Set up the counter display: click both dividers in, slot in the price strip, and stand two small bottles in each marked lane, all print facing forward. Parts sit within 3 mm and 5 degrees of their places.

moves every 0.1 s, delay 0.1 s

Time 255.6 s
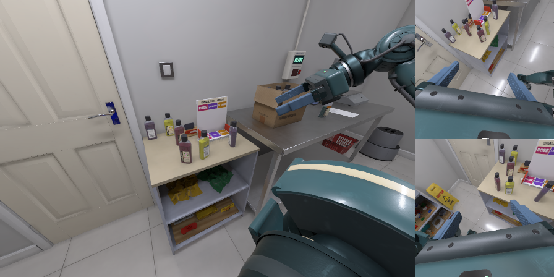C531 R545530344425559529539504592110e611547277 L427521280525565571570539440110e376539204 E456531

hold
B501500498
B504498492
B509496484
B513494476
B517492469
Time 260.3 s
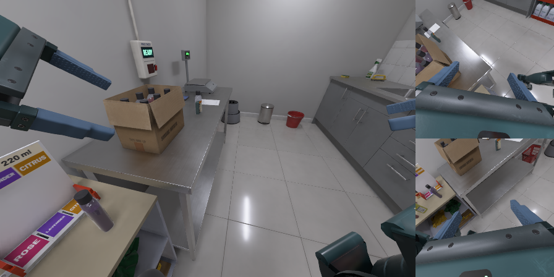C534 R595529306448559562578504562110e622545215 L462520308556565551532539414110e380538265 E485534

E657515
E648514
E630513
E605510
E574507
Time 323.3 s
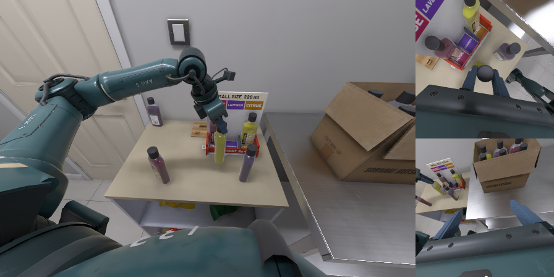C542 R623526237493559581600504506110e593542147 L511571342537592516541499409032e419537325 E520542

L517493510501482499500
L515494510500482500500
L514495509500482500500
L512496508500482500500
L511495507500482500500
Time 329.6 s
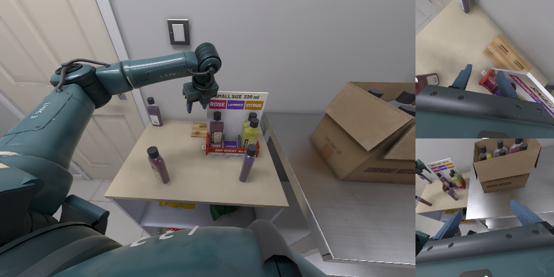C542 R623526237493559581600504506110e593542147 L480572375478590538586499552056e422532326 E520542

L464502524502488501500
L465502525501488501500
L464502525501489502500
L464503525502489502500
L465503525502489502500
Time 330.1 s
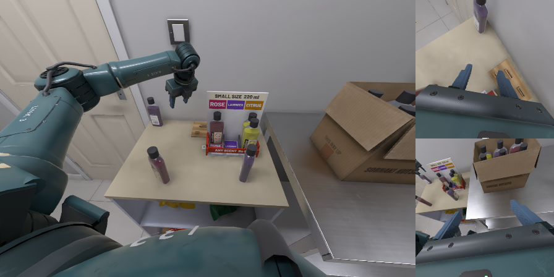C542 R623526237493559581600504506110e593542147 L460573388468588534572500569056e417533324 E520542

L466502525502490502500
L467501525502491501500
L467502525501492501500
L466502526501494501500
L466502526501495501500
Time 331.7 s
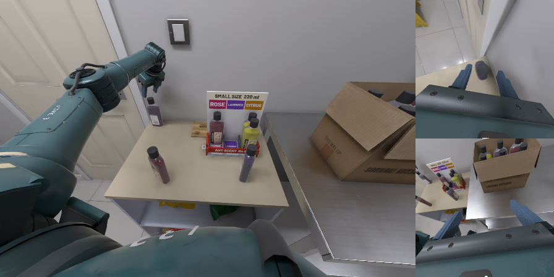C542 R623526237493559581600504506110e593542147 L422576417457586528554499584056e429534328 E520542

L495527501
L499518500500500500490
L501509500
L500504500
hold
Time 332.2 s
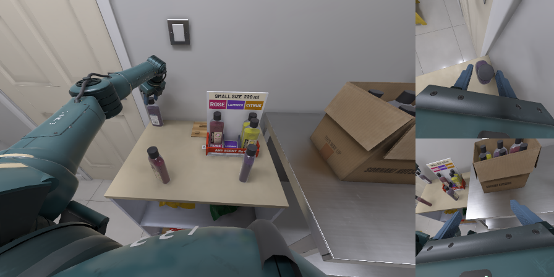C542 R623526237493559581600504506110e593542147 L420587417457586528553499585046e429540328 E520542

hold
L500500500500500500460
L500500500500500500460
L500500500500500500462
hold
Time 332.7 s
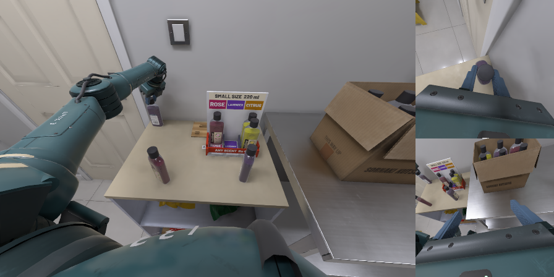C542 R623526237493559581600504506110e593542147 L420587417457586528553499585033e428540328 E520542

hold
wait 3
L501491500500503500500
L501484500500506500500
L502486500500510500500
L503493500500515500500
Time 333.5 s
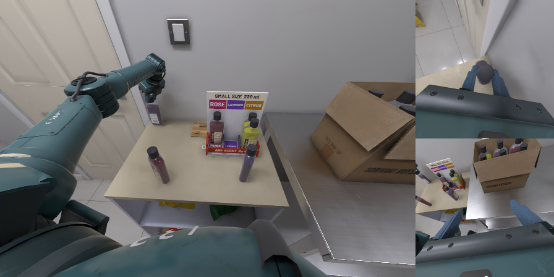C542 R623526237493559581600504506110e593542147 L420583417459586530559500581032e424538327 E520542

L504497500500517500500
L504498500500518500500
L504499500500518500500
L504499499500517500500
L504499499500517500500
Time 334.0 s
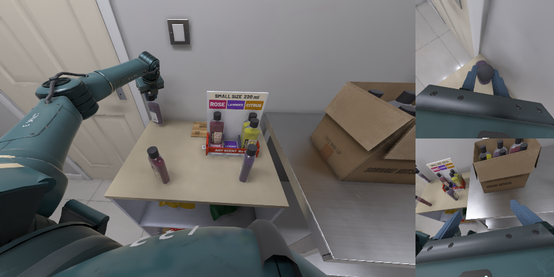C542 R623526237493559581600504506110e593542147 L422582417471586542582500558032e412538322 E520542

L504499499501517499500e484499493
L505500499501517499500e484498491
L504500498500518500500
L504499498500518500500
L505499499500517500500
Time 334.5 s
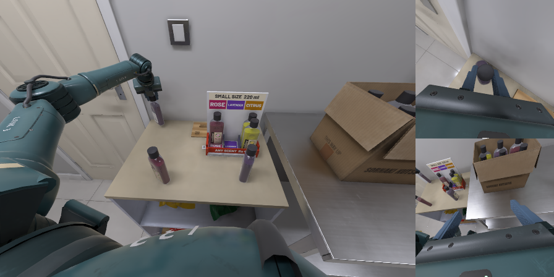C542 R623526237493559581600504506110e593542147 L425583416487586550596499527032e404538318 E520542

L505499498500517500500
L505500498500517500500
L504500498500517500500
L504499497500517500500
L504499497500518500500
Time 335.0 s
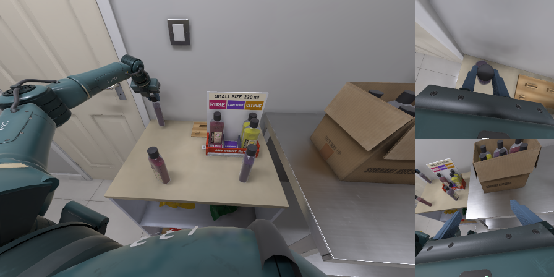C542 R623526237493559581600504506110e593542147 L427583416502586551600499498032e401539316 E520542

L505499498500518500500
L504500498500517500500
L504500497501517500500
L504500497501517500500
L504500497500517500500
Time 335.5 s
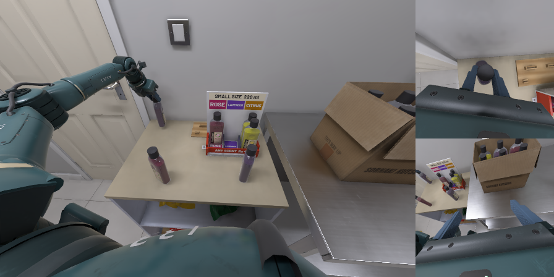C542 R623526237493559581600504506110e593542147 L429583414520585548592499462032e399541315 E520542

L504500497500518500500
L504499497500518500500
L505500496500518500500
L505500495500517500500
L505501495500517500500
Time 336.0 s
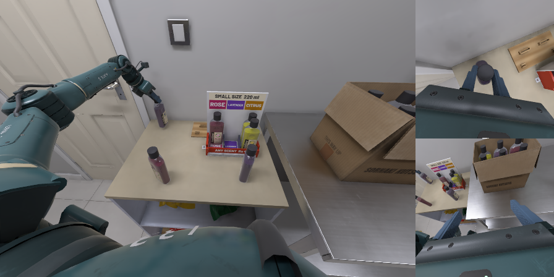C542 R623526237493559581600504506110e593542147 L432583413534586539576499435032e402542317 E520542

L506501494500517500500
L505501495501515500500
L504501496501512500500
L502506497500507500500
L500511499
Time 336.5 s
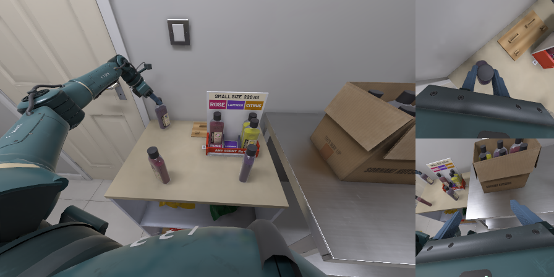C542 R623526237493559581600504506110e593542147 L434585410544585528554500416032e407543320 E520542

L500508500
L500502500
hold
hold
L500502500500500500513
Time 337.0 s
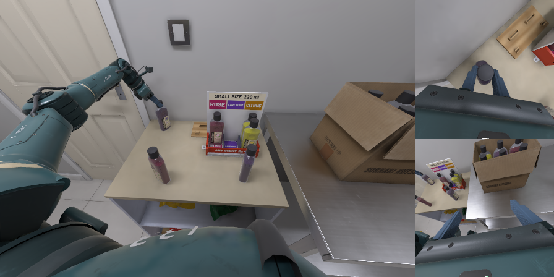C542 R623526237493559581600504506110e593542147 L435587410544585527553500415032e407544320 E520542

hold
hold
hold
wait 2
L496485498
L493473496500498500500
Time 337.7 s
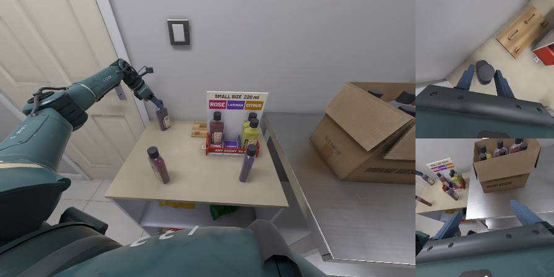C542 R623526237493559581600504506110e593542147 L435588410544585527553500415045e407544320 E520542

L495476497500492500500
L498487499500485500511
L501494501500482499500
L501497502500482499500
L501498502500483500500
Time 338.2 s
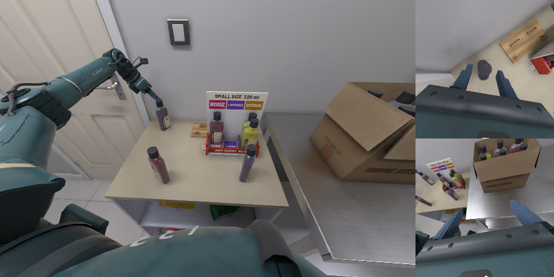C542 R623526237493559581600504506110e593542147 L433578409539585535568499427056e400541315 E520542

L501499502500482500500
L501499501500482500500
L501500501500482500500
L501500501500482500500e497495498
L501499501501482500500
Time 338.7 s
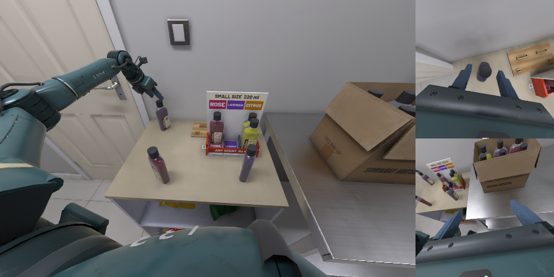C542 R623526237493559581600504506110e593542147 L433578410525585546589499454056e397540313 E520542

L500498501501482500500
L500500501500482499500
L501500501500482499500
L501499500500482500500
L500498500500482500500
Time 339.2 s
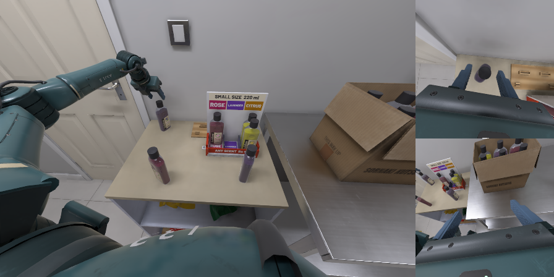C542 R623526237493559581600504506110e592542147 L434578410506585553600499490056e398538314 E520542

L500499500500481500500
L500500500500482500500
L501500500500482500500
L500499500500482500500
L500499499500482500500
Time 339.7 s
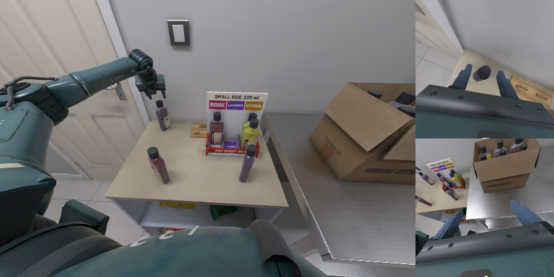C542 R623526237493559581600504506110e592542147 L434577410489585552598499522056e402538317 E520542

L501499499500482500500
L501499499501482501500e514494507
L501499499501482501500
L501499499500482500500
L501499498500482500500
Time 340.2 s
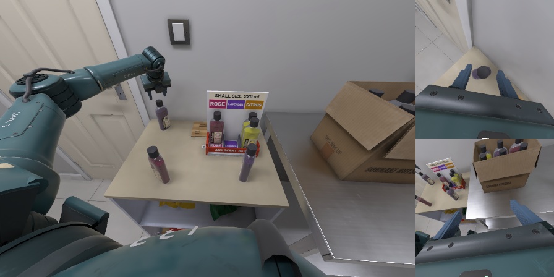C542 R623525237493559581600504506110e593542147 L434575410472584546584499554056e409534321 E520542

L501500498500483500500
L501499499500485500500
L501499499500488500500
L501500499500493501500
hold
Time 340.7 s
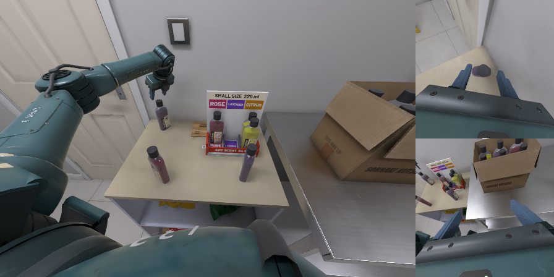C542 R623525237493559581600504506110e593542147 L435575409460584536565499576056e418534325 E520542

hold
hold
L497514502500501499500
L495527503500502499500
L496527502
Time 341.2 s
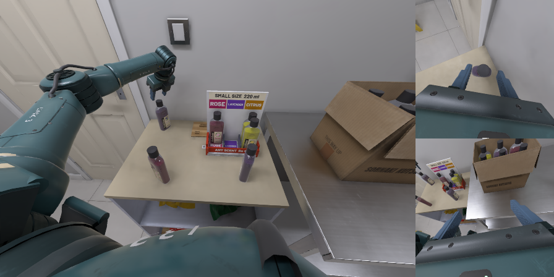C542 R623525237493559581600504506110e593542147 L434577409459584535563499577056e419535325 E520542

L499518501500501500490
L500510500
hold
L500501500
L501500500500500500460
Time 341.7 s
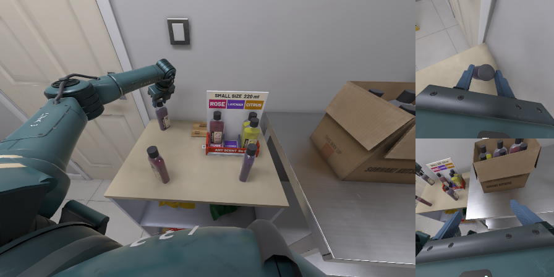C542 R623525237493559581600504506110e593542147 L433586410459584536565499576046e418539325 E520542

L501500500500500500460
L500500500500500500462
hold
hold
hold
L504489496500502500500
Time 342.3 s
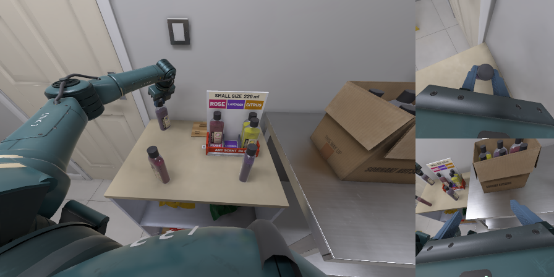C542 R623525237493559581600504506110e593542147 L433586410459584536565499576032e418539325 E520542

L510480490500504500500
L522477481500509500500
L531480472500513500500
L535484467500515500500
L536485467500515500500
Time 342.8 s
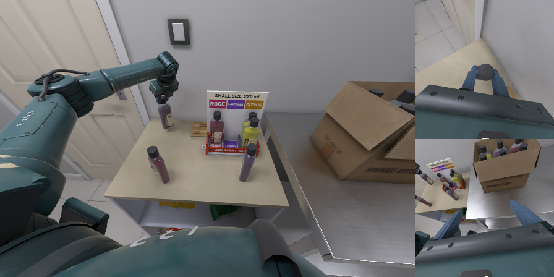C542 R623525237493559581600504506110e593542147 L444577400465584542576499565032e411535322 E520542

L536486466500515500500
L536487466500514500500
L537488466500513500500
L537489466499512499500e505492502
L536490465499511500500e507492503
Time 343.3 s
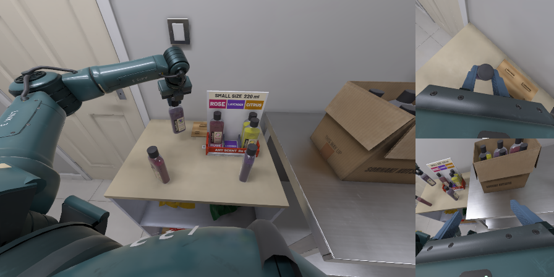C542 R623525237493559581600504506110e593542147 L462571383476584549589499545032e409533321 E520542

L536490465500511500500e510492504
L537490465500512500500
L536490466500512500500
L536490465500512500500
L536490466500512500500
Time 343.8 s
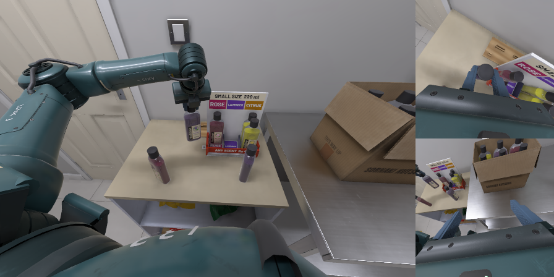C542 R623526237493559581600504506110e593542147 L482566364488584553597499524032e415530323 E520542

L538491467500513500500
L540492471500513499500
L544494480500514499500
L546497493500514500500
L543502512500512500500e529498504
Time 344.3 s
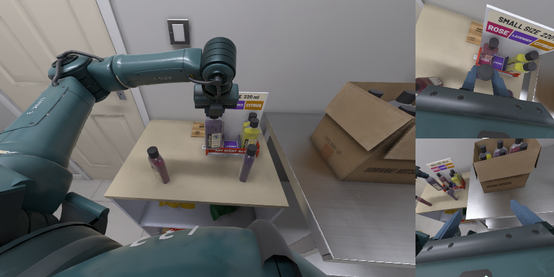C542 R623526237493559581600504506110e593542147 L504562348502584554600499499032e429527327 E520542

L537507528500509500500
L527509539500505500500
L519510543500503500500
L513509540
L508507532
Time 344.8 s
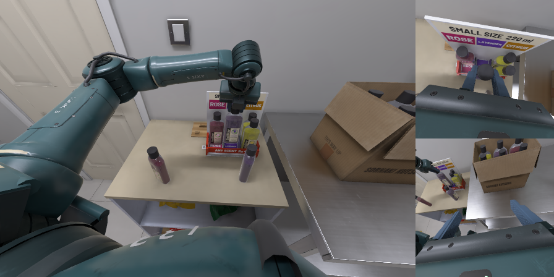C542 R623526237493559581600504506110e593542147 L523566365509585552599499484032e444530329 E520542

L503504518501500499500
L500501507
hold
L499499500
hold
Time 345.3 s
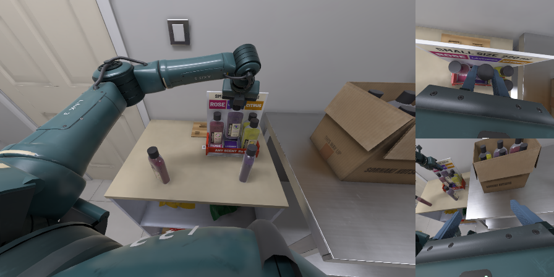C542 R623526237493559581600504506110e593542147 L525568372510584553599499484032e446531329 E520542

L499502504
L499506508
L500517507501500501500
L500526502
L500527500500500500500
